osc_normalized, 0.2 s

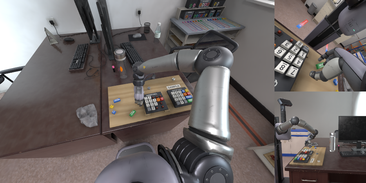R 380 -96 75, 0 -1 -100, -96 27 0, 24, tips 13 14 104, 13 64 105, 5 37 62, -8 34 55. Base. Camera 121 -17 572, 56 -13 -82, -22 -97 0

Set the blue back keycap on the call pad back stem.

[-0.013, 0.371, -0.024, 0.000, -0.001, -0.195, 0.40, 0.000, 0.000, 0.000, 0.000, 0.000, 0.000, 0.000, 0.000, 0.000, 0.000, 0.000, 0.000, 0.000, 0.000, 0.000]
